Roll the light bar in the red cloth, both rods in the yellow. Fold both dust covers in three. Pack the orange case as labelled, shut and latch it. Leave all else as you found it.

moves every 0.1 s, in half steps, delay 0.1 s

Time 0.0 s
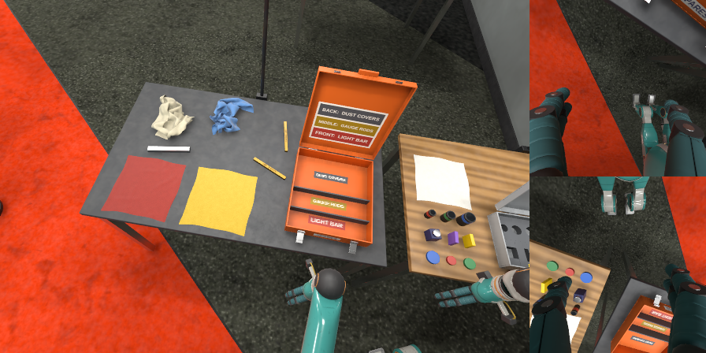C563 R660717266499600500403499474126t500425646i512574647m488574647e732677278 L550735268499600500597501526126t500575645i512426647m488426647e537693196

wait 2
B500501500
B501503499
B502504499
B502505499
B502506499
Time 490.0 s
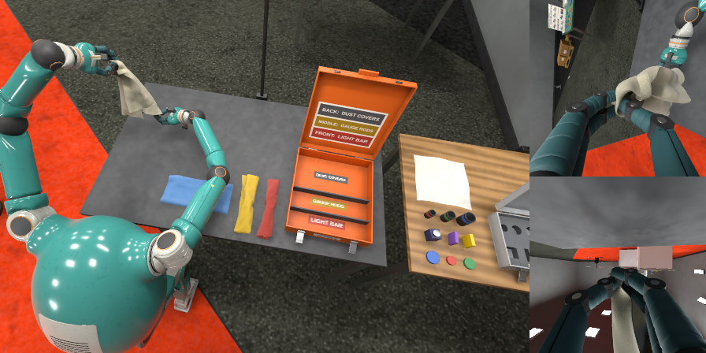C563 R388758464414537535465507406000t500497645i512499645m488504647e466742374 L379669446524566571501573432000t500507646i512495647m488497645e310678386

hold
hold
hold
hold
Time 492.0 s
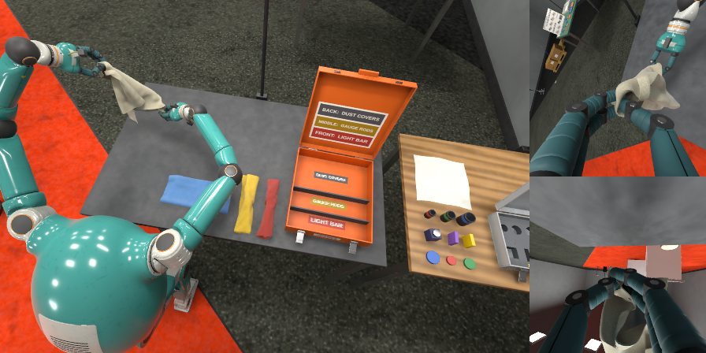C563 R400743458424548543458515410000t500497645i512497644m488504647e479728369 L366672446539568562512563424000t500507646i512495647m488497645e296684386

R526430482504510479500 L463520501487506482500
R522428482505510478500i500483490 L468526501487506482500
R521426480506510480500 L468526501487506482500
R518426480505510481500 L468528501487506482500
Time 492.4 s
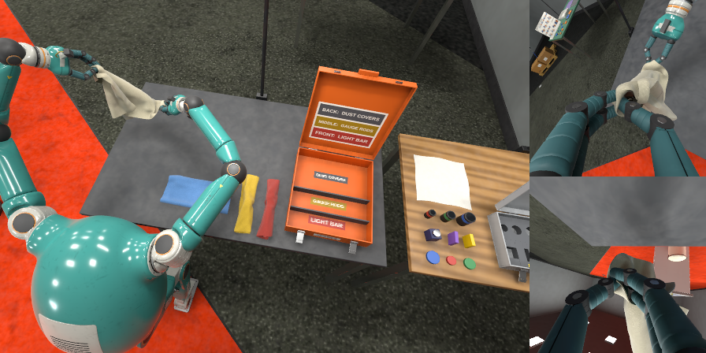C563 R405728455435557550455524414000t500497645i512497644m488504647e484714365 L359677446551567554517553417000t500507645i512495647m488497645e287690385

R518426480504510479500e497438483 L469528500489506481500
R517424482504510479500e491436485 L469528500488506479500
R517424482505508478500e490440483 L471528501486508480500
R515426482506508480500e486444485 L472528500487508482500
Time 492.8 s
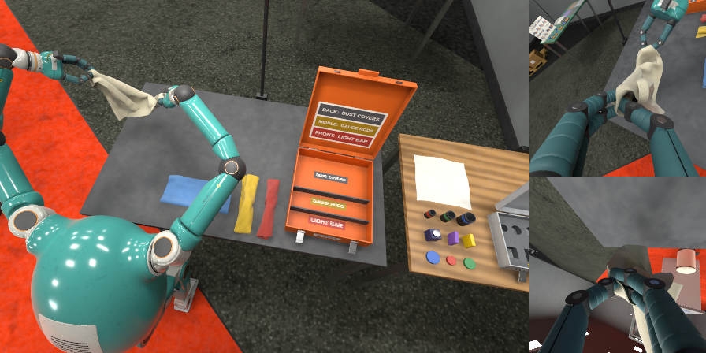C563 R410712451448563557453534419000t500498645i512497644m488504647e483701361 L353683446563564545520543412000t500507645i512495647m488497645e278697383

R511426484505510481500 L475528501489506481500
R504424488506510480500 L477526500490508483500
R499422491508508479500 L481524500491508485500
R494422494509508480500 L487524501491508485500e477518486
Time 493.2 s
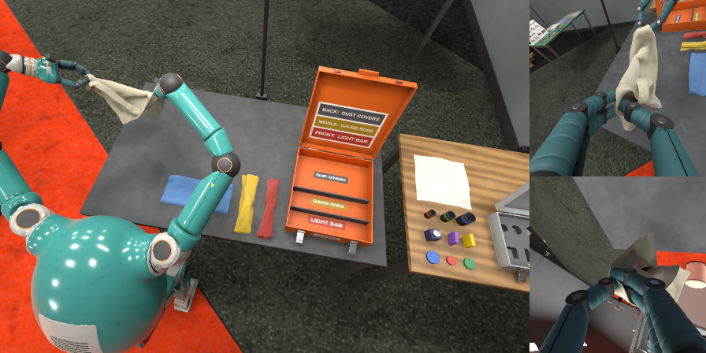C563 R412694448463567564454547425000t500498645i512497644m488504647e477687358 L347689446574558535519531407000t500507645i512495647m488497645e270705380

R490422495510506482500 L488524500492508484500
R490422495510506482500 L488524500492508484500
R491422496509508480500e448450492 L489524497491508485500
R489422497509508480500e443452490 L490524499492508486500
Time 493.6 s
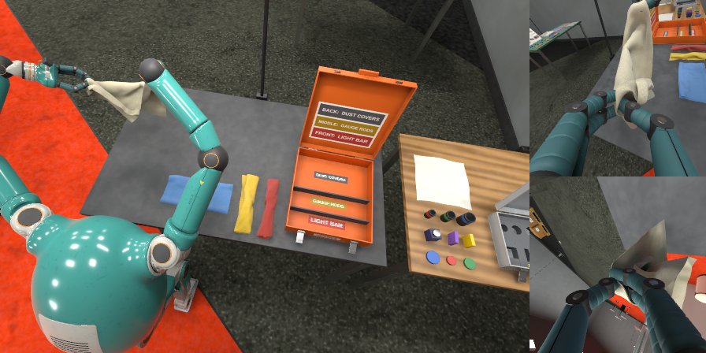C563 R411679447474567570457557430000t500498645i512497644m488505647e470680358 L346693446581551528518524405000t500506645i512495647m488497646e267708378

R488420496512508481500e441466498 L488524500493508485500
R491422496512506481500e438476505 L488526500492508484500
R491428496510506482500e437474501 L490524499491508485500
R493456497504504488500e458480497 L495514499
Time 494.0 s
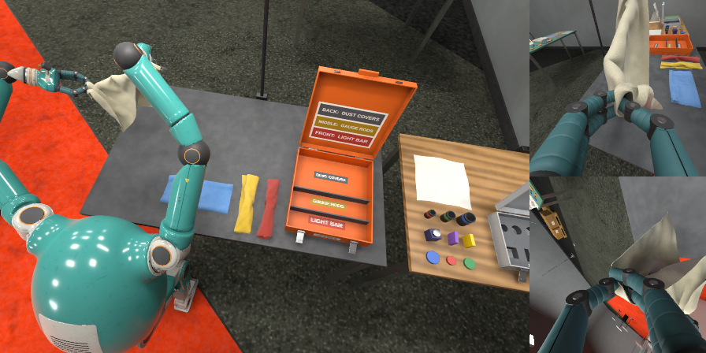C563 R409662446487564576462568437000t500498645i512496644m488505647e457672357 L343699445588543520514517402000t500506645i512495647m488496646e264713376

Re485492498
R503500501502502499500
Rt500526482 L501502502500500500500
L500500500
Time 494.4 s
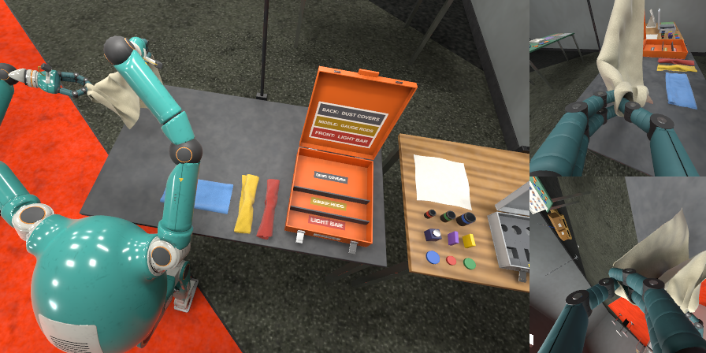C563 R409658446491563577463570439000t500498645i512496644m488505647e452669357 L343700445589541518513515402000t500506645i512495647m488496646e263714376

hold
hold
hold
hold
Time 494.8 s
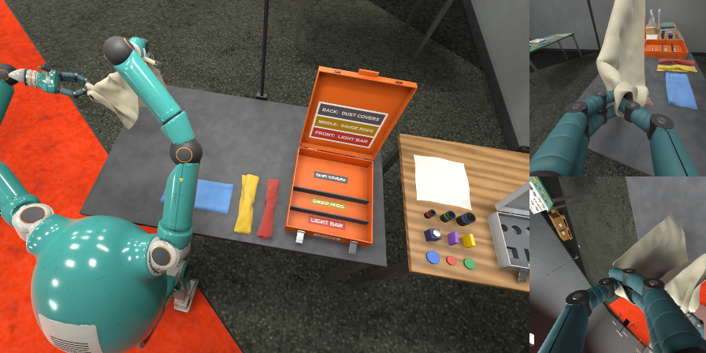C563 R408658446491563577463570439000t500498645i512496644m488505647e452669357 L343700445589541518513515402000t500506645i512495647m488496646e263714376

hold
hold
hold
hold
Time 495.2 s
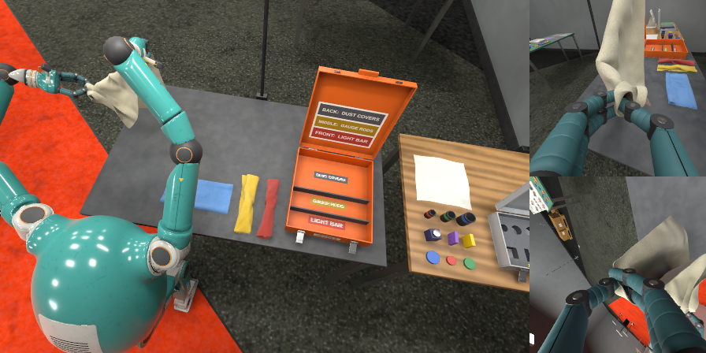C563 R408658446491563577463570439000t500498645i512496644m488505647e452669357 L343700445589541518513515402000t500506645i512495647m488496646e263714376

hold
hold
hold
hold
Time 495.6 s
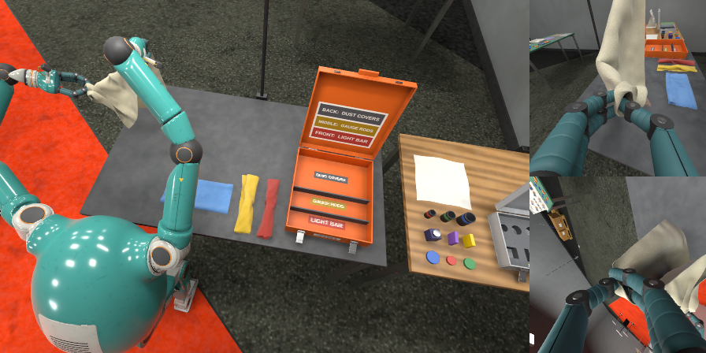C563 R408658446491563577463570439000t500498645i512496644m488505647e452669357 L343700445589541518513515402000t500506645i512495647m488496646e263714376

hold
hold
hold
hold
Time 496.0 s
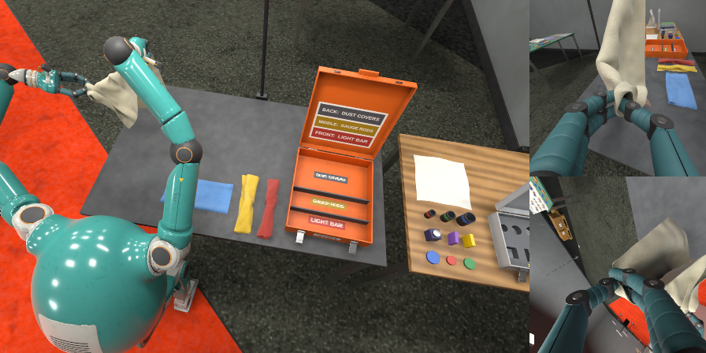C563 R408658446491563577463570439000t500498645i512496644m488505647e452669357 L343700445589541518513515402000t500506645i512495647m488496646e263714376

hold
hold
hold
Lt500472482i500524487m500520489
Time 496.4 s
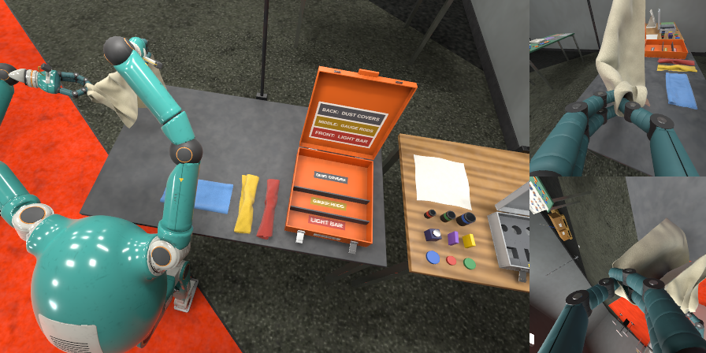C563 R408658446491563577463570439000t500498645i512496644m488505647e452669357 L343700445589541518513515402000t500506645i512495647m488496646e263714376

Lt500481488i500515491m500511493
Lt500504497i500494498m500492499
Lt500522500i500479499m500478501
Lt500526501i500476500m500475501
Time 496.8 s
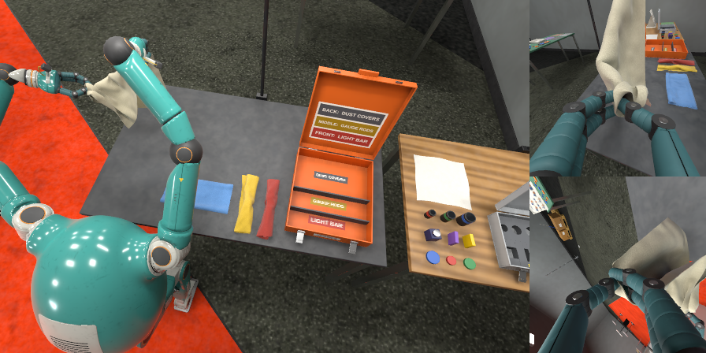C563 R408658446491563577463570439000t500498645i512496644m488505647e452669357 L343700445589541518513515402000t500508643i512493645m488492645e263714376

Lt500522502i500478501m500479501
Lt500509500i500489500m500490500
Lt500502500i500496500
hold
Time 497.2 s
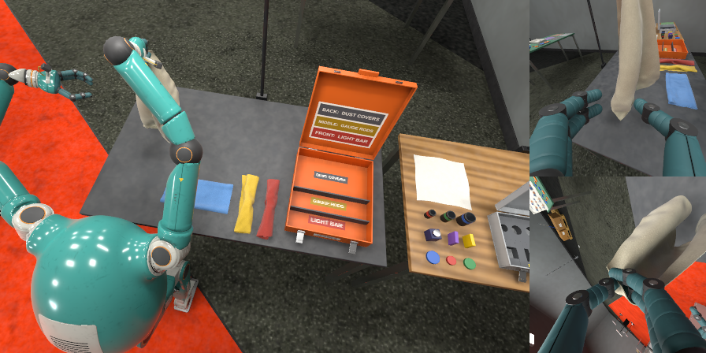C563 R408658446491563577463570439000t500498645i512496644m488505647e452669357 L343700445589541518513515402045t500532645i512470646m488470646e263714376

hold
hold
hold
hold
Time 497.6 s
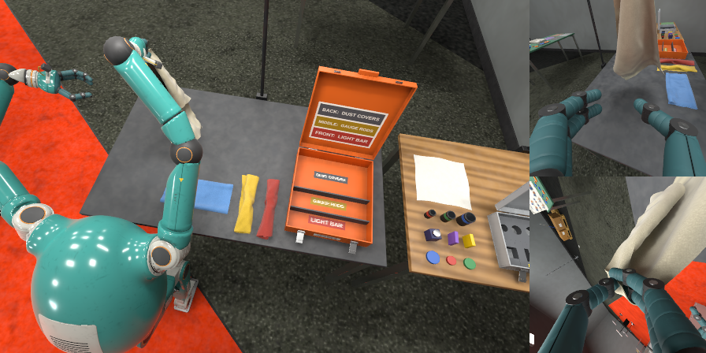C563 R408658446491563577463570439000t500498645i512496644m488505647e452669357 L343700445589541518513515402045t500531645i512469646m488470646e263714376

hold
hold
hold
hold
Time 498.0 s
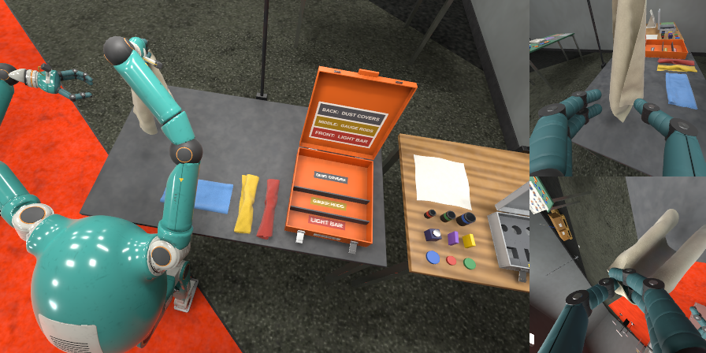C563 R408658446491563577463570439000t500498645i512496644m488505647e452669357 L343700445589541518513515402045t500531645i512469646m488470646e263714376

hold
hold
hold
hold
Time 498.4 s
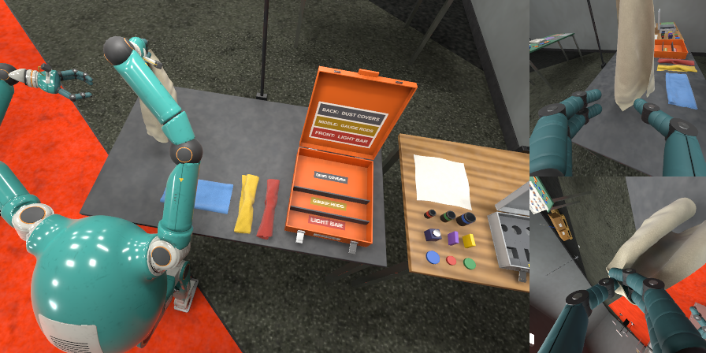C563 R408658446491563577463570439000t500498645i512496644m488505647e452669357 L343700445589541518513515402045t500531645i512469646m488470646e263714376

hold
hold
hold
hold
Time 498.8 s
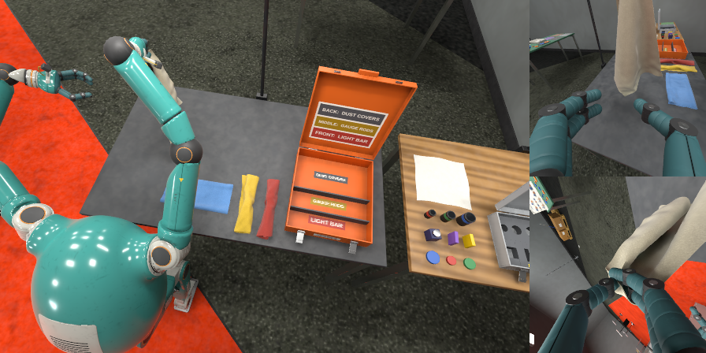C563 R408658446491563577463570439000t500498645i512496644m488505647e452669357 L343700445589541518513515402045t500531645i512469646m488470646e263714376

hold
hold
hold
hold
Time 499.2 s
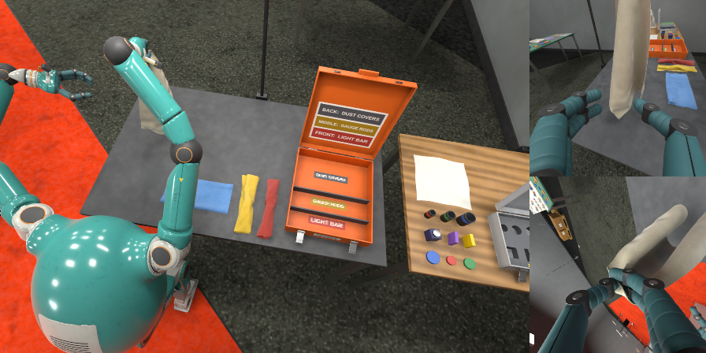C563 R408658446491563577463570439000t500498645i512496644m488505647e452669357 L343700445589541518513515402045t500531645i512469646m488470646e263714376

hold
hold
hold
hold
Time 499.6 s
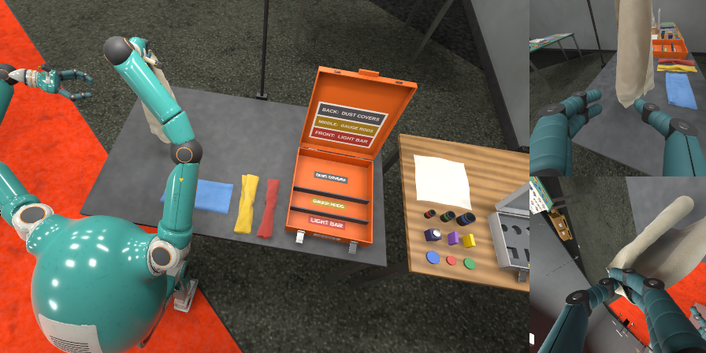C563 R408658446491563577463570439000t500498645i512496644m488505647e452669357 L343700445589541518513515402045t500531645i512469646m488470646e263714376

hold
hold
hold
hold
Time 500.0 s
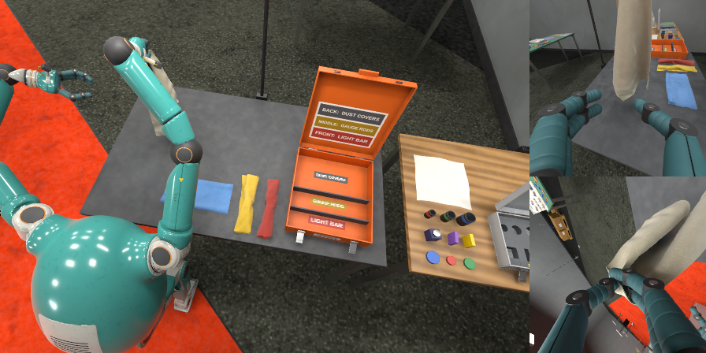C563 R408658446491563577463570439000t500498645i512496644m488505647e452669357 L343700445589541518513515402045t500531645i512469646m488470646e263714376

hold
hold
hold
hold
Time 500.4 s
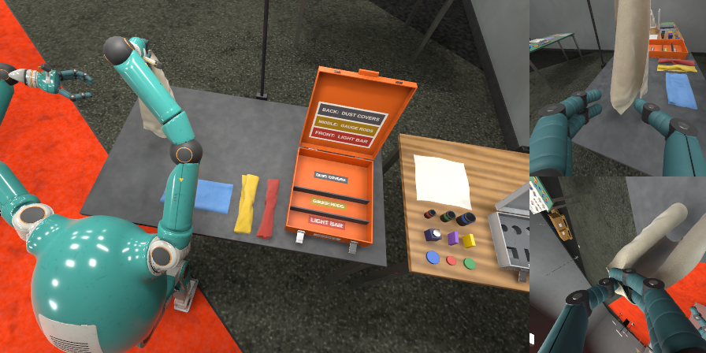C563 R408658446491563577463570439000t500498645i512496644m488505647e452669357 L343700445589541518513515402045t500531645i512469646m488470646e263714376

hold
hold
hold
hold
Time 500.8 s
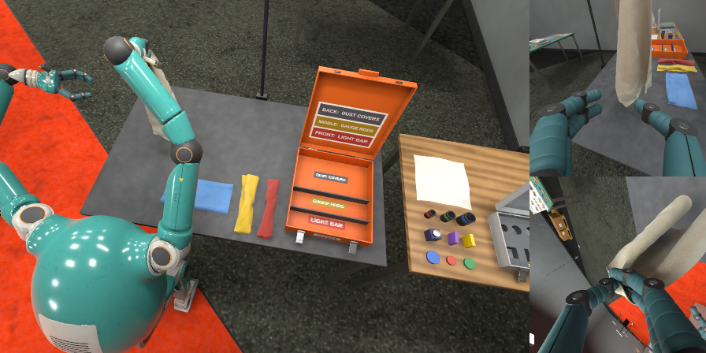C563 R408658446491563577463570439000t500498645i512496644m488505647e452669357 L343700445589541518513515402045t500531645i512469646m488470646e263714376

hold
hold
hold
hold
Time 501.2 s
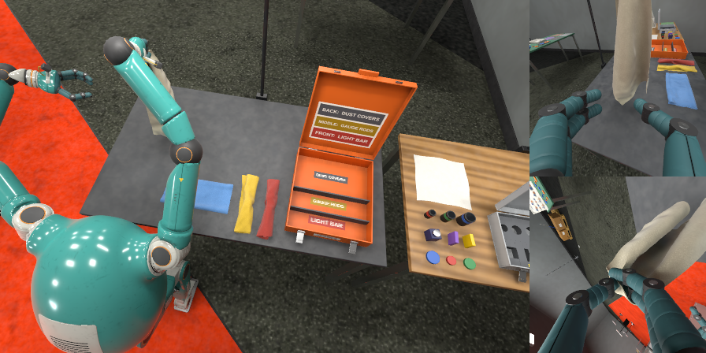C563 R408658446491563577463570439000t500498645i512496644m488505647e452669357 L343700445589541518513515402045t500531645i512469646m488470646e263714376

hold
hold
hold
hold
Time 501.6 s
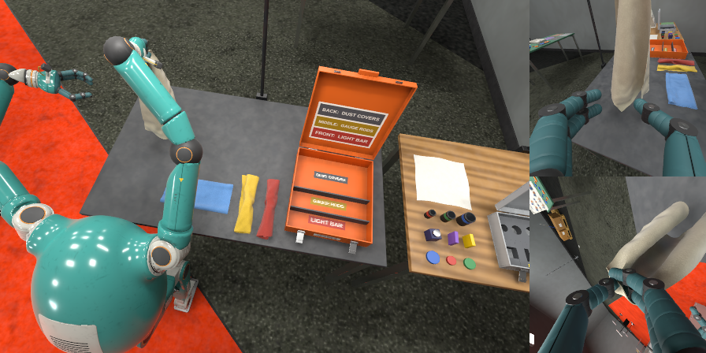C563 R408658446491563577463570439000t500498645i512496644m488505647e452669357 L343700445589541518513515402045t500531645i512469646m488470646e263714376

hold
hold
hold
hold
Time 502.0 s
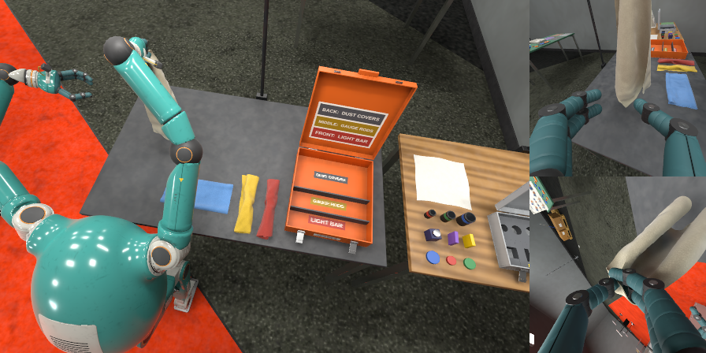C563 R408658446491563577463570439000t500498645i512496644m488505647e452669357 L343700445589541518513515402045t500531645i512469646m488470646e263714376

hold
hold
hold
hold
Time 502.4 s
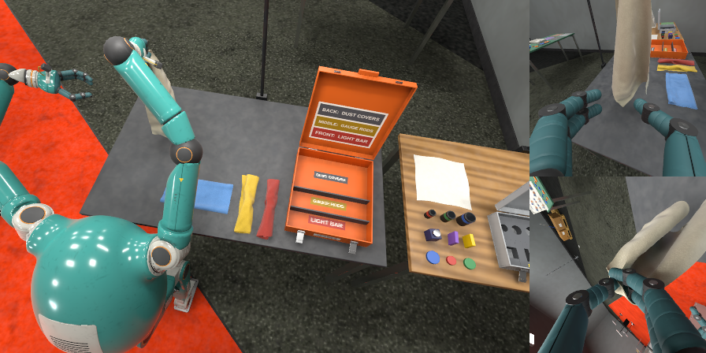C563 R408658446491563577463570439000t500498645i512496644m488505647e452669357 L343700445589541518513515402045t500531645i512469646m488470646e263714376

hold
hold
hold
hold
